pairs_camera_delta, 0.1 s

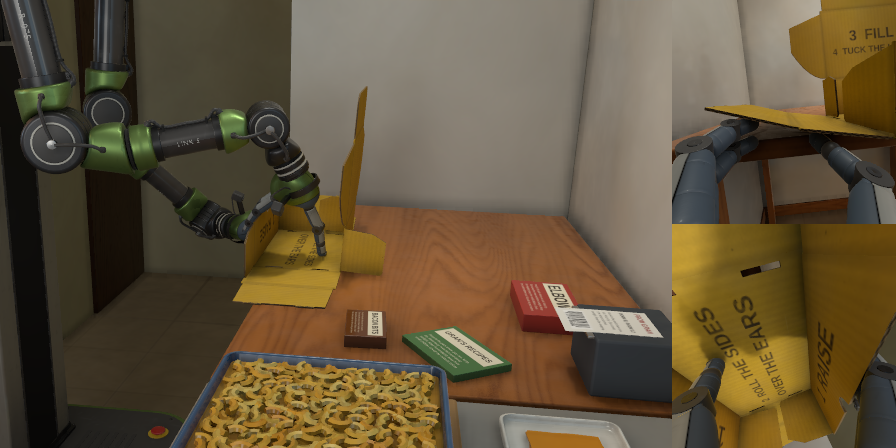R -96 23 1349, -20 77 61, -94 -33 11, 126, tips 0 -75 146, 12 74 147, -12 74 146. L -98 -13 1606, 97 -15 -19, -11 44 -89, 54, tips 0 36 146, 12 -35 147, -12 -35 146. Base. Camera 419, 3 -96 -26

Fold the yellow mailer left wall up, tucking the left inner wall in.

R: position x=-5 y=+11 z=+4 rotation rx=+0.5 ry=-0.8 rz=+3.2 grip=-9 thumb thumb_x=+0 thumb_y=+5 thumb_z=+2 index index_x=+0 index_y=-2 index_z=+1 middle middle_x=+0 middle_y=+0 middle_z=+0 | L: position x=+5 y=-26 z=-15 rotation rx=+15.1 ry=+4.5 rz=-6.7 thumb thumb_x=+0 thumb_y=+1 thumb_z=+0 index index_x=+0 index_y=+0 index_z=+0 middle middle_x=+0 middle_y=+0 middle_z=+0 | base forward=+0 left=+0 turn_left=+0.0
